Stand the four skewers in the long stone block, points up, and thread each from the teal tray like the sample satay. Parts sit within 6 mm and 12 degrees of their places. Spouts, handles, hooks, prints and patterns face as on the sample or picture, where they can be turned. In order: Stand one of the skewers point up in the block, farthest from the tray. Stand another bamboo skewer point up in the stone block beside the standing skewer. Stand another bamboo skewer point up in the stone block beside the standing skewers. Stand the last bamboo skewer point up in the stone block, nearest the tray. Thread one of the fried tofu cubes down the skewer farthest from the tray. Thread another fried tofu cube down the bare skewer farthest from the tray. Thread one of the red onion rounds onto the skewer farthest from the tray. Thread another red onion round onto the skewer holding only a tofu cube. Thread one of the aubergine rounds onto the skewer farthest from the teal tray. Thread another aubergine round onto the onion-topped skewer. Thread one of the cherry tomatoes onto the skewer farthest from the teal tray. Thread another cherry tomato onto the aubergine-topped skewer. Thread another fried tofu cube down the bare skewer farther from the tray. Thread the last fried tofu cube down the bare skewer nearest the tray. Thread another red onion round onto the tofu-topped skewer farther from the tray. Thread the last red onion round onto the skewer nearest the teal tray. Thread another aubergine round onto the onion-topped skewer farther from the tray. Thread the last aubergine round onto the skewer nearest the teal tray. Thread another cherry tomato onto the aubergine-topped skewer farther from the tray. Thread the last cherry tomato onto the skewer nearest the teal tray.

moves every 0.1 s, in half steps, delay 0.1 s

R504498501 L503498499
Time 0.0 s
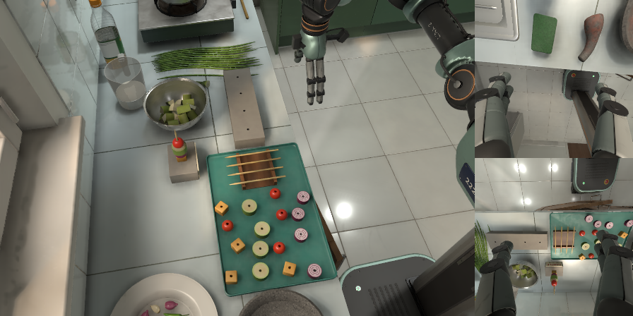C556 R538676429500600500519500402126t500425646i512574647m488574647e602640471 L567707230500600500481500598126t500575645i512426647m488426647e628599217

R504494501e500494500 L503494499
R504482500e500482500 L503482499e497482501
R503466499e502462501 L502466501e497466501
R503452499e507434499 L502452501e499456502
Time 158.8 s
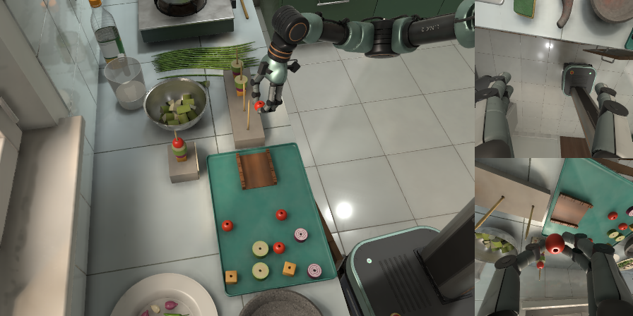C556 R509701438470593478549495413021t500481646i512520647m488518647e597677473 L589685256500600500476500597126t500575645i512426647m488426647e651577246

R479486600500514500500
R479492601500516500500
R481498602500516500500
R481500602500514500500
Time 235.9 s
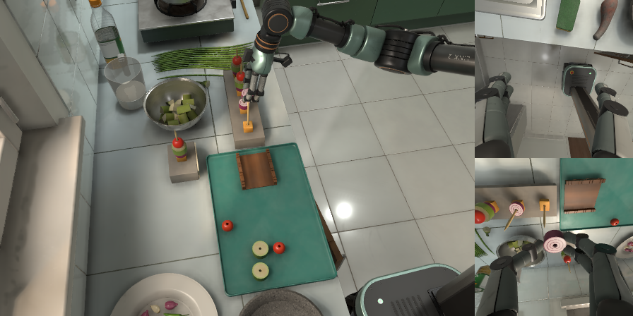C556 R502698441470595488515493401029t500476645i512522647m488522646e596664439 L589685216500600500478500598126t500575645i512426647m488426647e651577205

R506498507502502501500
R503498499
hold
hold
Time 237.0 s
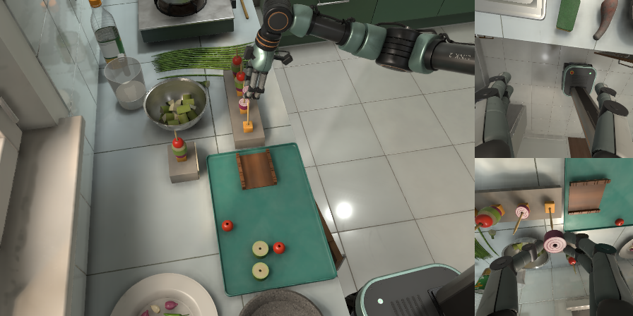C556 R503701443472596489514493401029t500476645i512522647m488522646e595664438 L589685216500600500478500598126t500575645i512426647m488426647e651577205

R501534503501500496500t500522491i500483494m500483494
R502536501501500498500t500522491i500482493
R500534500i500483494
R503540499t500522491i500482494m500482494
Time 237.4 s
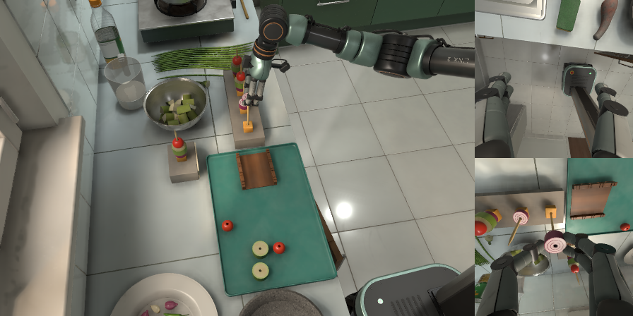C556 R502707443473596490514493401026t500478644i512521646m488521646e595666436 L589685216500600500478500598126t500575645i512426647m488426647e651577205

R502548501t500525489i500480493m500480493
R501556503t500528487i500477491m500478492
R501564503t500529486i500476491m500477491
R502570501
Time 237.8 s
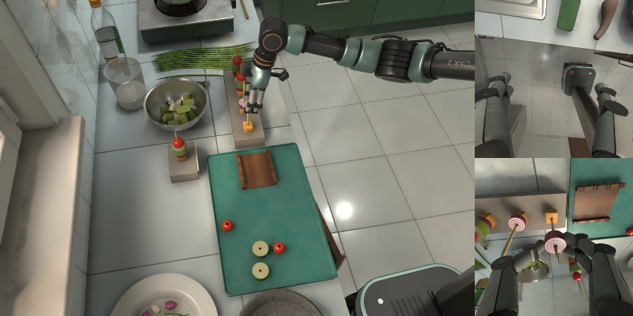C556 R502717443473596490514493401025t500479644i512521646m488521646e595670434 L589685216500600500478500598126t500575645i512426647m488426647e651577205

R504574500
R504574500
R504568501
R502556501
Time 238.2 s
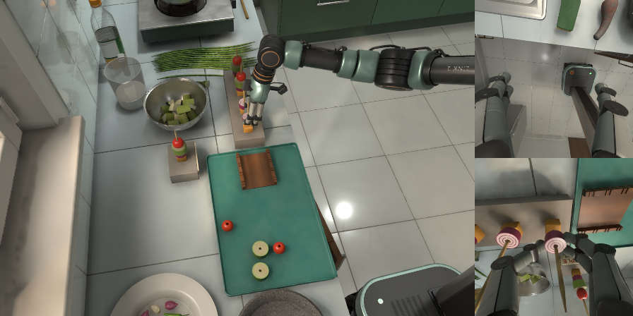C556 R502729443473596490514493401024t500479644i512521646m488521646e595673431 L590685216500600500478500598126t500575645i512426647m488426647e651577205

R504544500
R504526501
hold
hold
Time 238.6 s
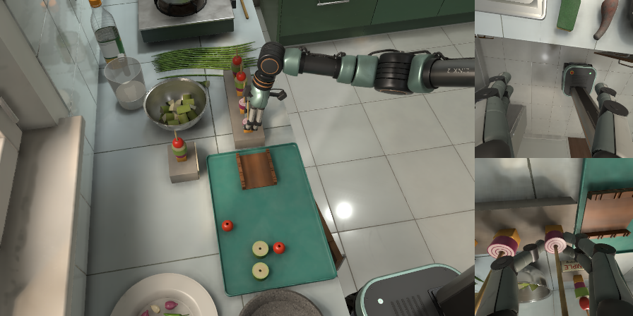C556 R502734443473596490514493401024t500479644i512521646m488520645e594674429 L590685216500600500478500598126t500575645i512426647m488426647e651577205

hold
hold
hold
R504508500t500515494i500488496m500488496
R504502500t500501500i500499500m500499500
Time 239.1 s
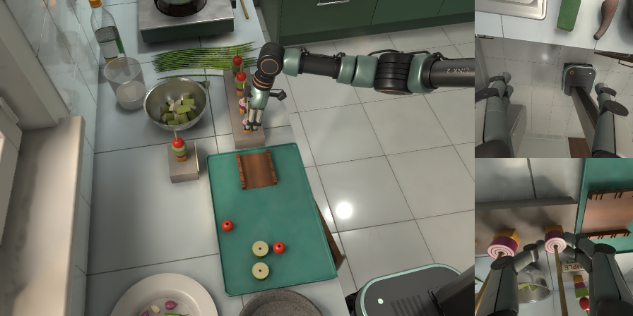C556 R502734443473596490514493401024t500479644i512521646m488520645e594674429 L590685216500600500478500598126t500575645i512426647m488426647e651577205

R504500501t500499500i500501500m500501500
R504498501t500498500i500502500m500502500
Rt500497500i500503500m500503500
R506496500t500492500i500508500m500508500
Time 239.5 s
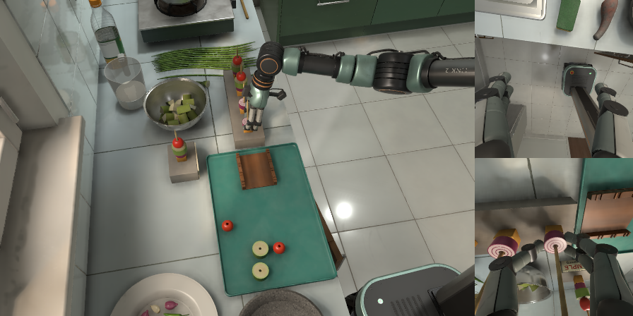C556 R502734443474596490514493401031t500476644i512524646m488523646e594674429 L589685216500600500478500598126t500575645i512426647m488426647e651577205

R514484503t500489500i500511500m500511500
R524470510t500492501i500508500m500508500
R546474514
R561484509499498502500m500501501
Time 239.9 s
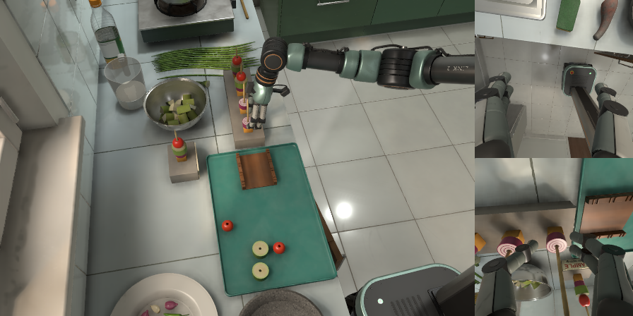C556 R507730445474596490514494401050t500466645i512533646m488533646e601673436 L589685216500600500478500598126t500575645i512426647m488426647e651577205

R552492484499494502500
R536496454499490502500
R513500424499488502500
R500504403499486502500
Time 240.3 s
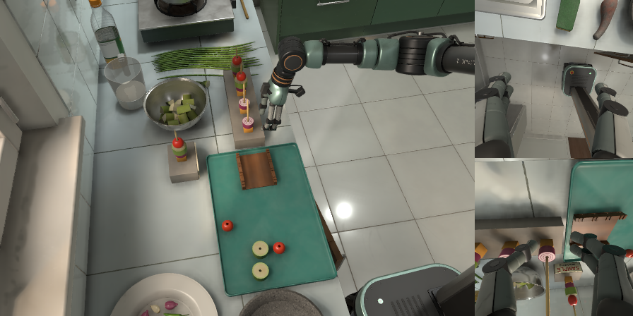C556 R515729436473596488520494402051t500465645i512534646m488533647e610673441 L589685216500600500478500598126t500575645i512426647m488426647e651577205

R494504396499484502500
R494502396499484504500
R495502395499484504500
R497502395499484504500
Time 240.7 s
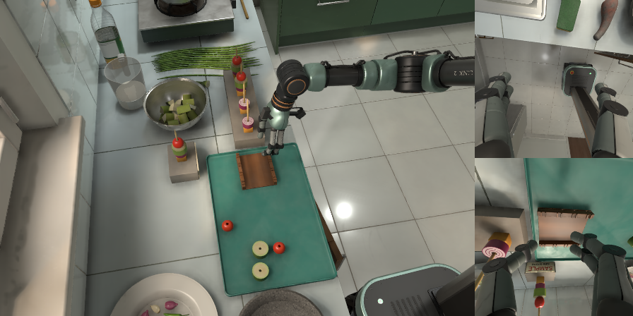C556 R513730416473595485531494405051t500465645i512534646m488533647e609680435 L589685216500600500478500598126t500575645i512426647m488426647e651577205

R496502397499484502500
R494504396499484502500
R493504394499484504500
R494504396499484504500
